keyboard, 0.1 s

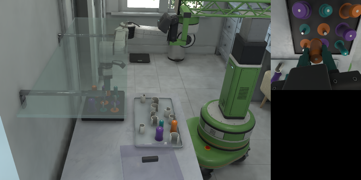R -135 760 1259, 0 100 -1, -22 1 98, 30. Base. Camera 929, 1 53 85, 100 -3 0

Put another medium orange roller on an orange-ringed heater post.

> a7 f3 w8 x29
